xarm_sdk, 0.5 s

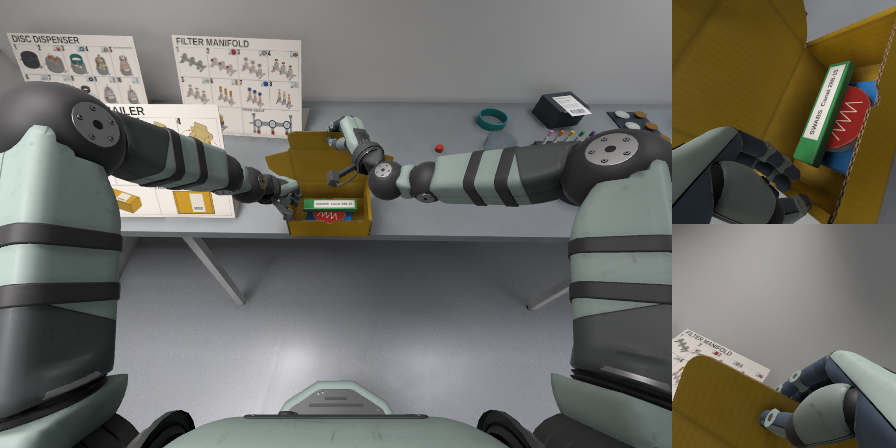R 649 11 1055, 58 54 -61, 73 -1 69, 0, tips 14 33 104, 18 46 106, 3 43 105, -11 40 103. L 583 114 888, 2 0 -100, -90 44 -2, 13, tips 12 -27 104, 18 -52 105, 4 -53 105, -11 -52 102. Base. Head 0 55. Camera 124 -1 1466, 57 0 -82, 0 -100 0
right.set_servo_cartesian([649.3, 11.2, 1055.4, 131.4, -23.5, 113.6])
right.set_gripper_position(0)
right.move_thumb(13.8, 33.2, 104.4)
right.move_index(17.8, 46.2, 105.9)
right.move_middle(3.5, 42.7, 104.7)
right.move_ring(-10.6, 39.7, 102.9)
left.set_servo_cartesian([583.0, 114.4, 887.8, -178.8, 0.4, -115.9])
left.set_gripper_position(137)
left.move_thumb(12.3, -26.8, 104.1)
left.move_index(18.0, -52.3, 105.2)
left.move_middle(3.5, -52.5, 105.2)
left.move_ring(-10.6, -52.4, 102.0)
base.move(0.0, 0.0, 0.0)
head.move(0.0, 55.0)

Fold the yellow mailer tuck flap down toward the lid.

right.set_servo_cartesian([642.0, 11.7, 1022.3, 111.1, -13.1, 119.7])
right.move_thumb(13.2, 42.5, 101.0)
right.move_index(16.7, 38.9, 102.3)
right.move_middle(3.8, 39.6, 104.1)
right.move_ring(-9.9, 36.6, 100.9)
left.set_servo_cartesian([581.9, 116.2, 882.8, -179.2, 0.3, -115.8])
left.set_gripper_position(201)
left.move_thumb(12.1, -20.3, 105.5)
left.move_index(18.0, -52.5, 105.3)
left.move_middle(3.5, -52.3, 105.1)
left.move_ring(-10.6, -52.3, 102.0)
head.move(0.0, 54.9)
